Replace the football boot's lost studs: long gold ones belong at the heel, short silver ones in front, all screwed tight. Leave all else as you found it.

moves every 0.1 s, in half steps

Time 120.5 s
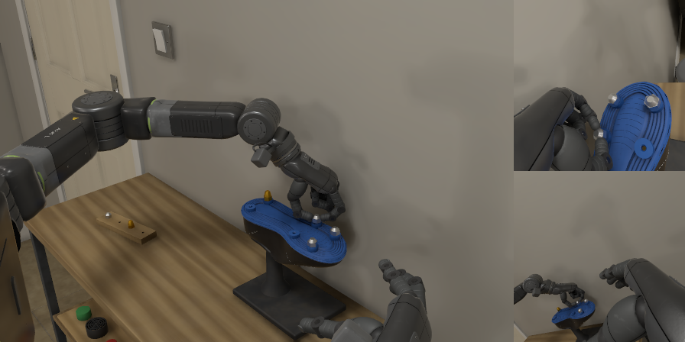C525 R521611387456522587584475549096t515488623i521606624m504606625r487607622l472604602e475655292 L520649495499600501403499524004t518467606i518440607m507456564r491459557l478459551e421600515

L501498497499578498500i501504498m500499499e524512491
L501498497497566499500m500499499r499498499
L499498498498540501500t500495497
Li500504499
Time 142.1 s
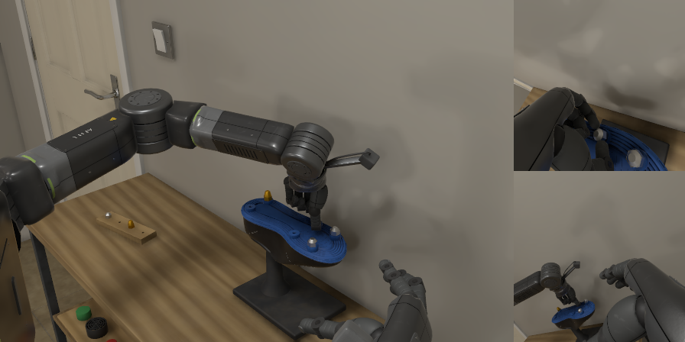C525 R521611387456522587584475549096t515488623i521606624m504606625r487607622l472604602e475655292 L520649494500600500496500400007t517469606i518438608m506456574r490460566l479461560e446596500

L498498501500506500500t501500500i500501500
L498498501500506500500t500499499i500502499m500500499r500500499l500500499
L498498501500508500500t501495497i501505497m500500497r500500497l500500497
L498498501500524500500t501492496i502508496l501500497
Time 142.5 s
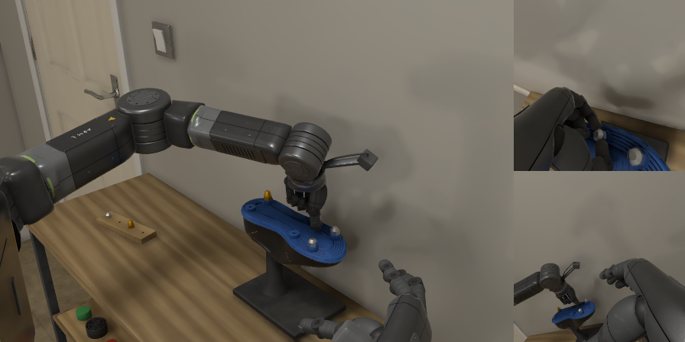C525 R521611387456522587584475549096t515488623i521606624m504606625r487607622l472604602e475655292 L520650494500600500492500400005t518468606i518440607m507456573r490460565l479461559e445596501

L501498502500558500500m500500497r500500497e460492529
L501498502499590498500t501492497i501508497m500500497r500500497l501499497
L501498502499606498500i500507497m500500497
L501498502500608500500t501493497i500506497m500500497r500500497
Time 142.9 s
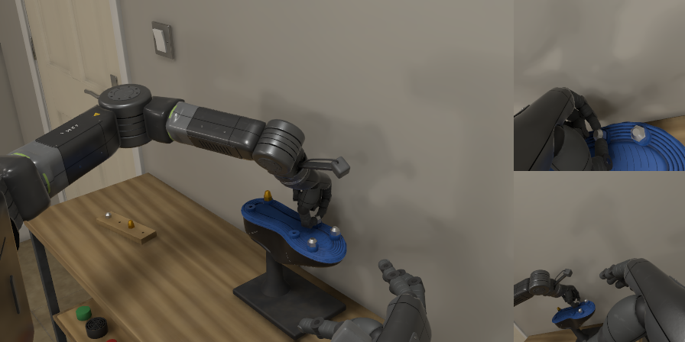C525 R521611387456522587584475549096t515488623i521606624m504606625r487607622l472604602e475655292 L520649495500600500442500418004t517467606i518441607m507456569r490460561l479460555e434596508

L501498502500608500500t501495498i501505498m500500497r500500497l500500498
L501498502500604500500t501496498i501504498m500500497l500500498e440510528
L502498499499600498500t501497498i501503499m500500497r500499498
L502498499497594499500t500498499i500502499m500499498l500499499
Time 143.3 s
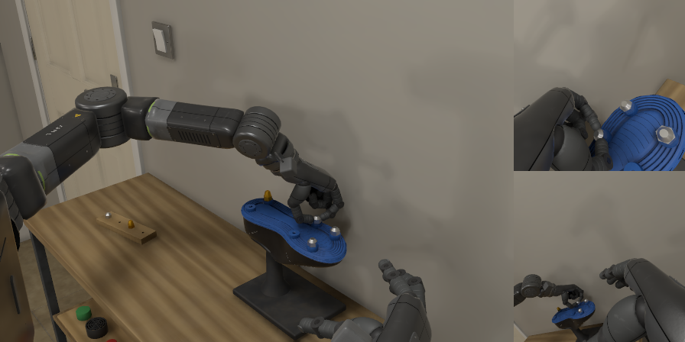C525 R521611387456522587584475549096t515488623i521606624m504606625r487607622l472604602e475655292 L520649495499600501403499477004t518467606i518441608m507456566r490460558l479460553e422598514

L502498499497590499500r499498500l500499500
L502498499499586498500t500499499i500502499m500500502l500499501
L501498497499582498500r500500502l500500502
L501498497499576498500m500501503
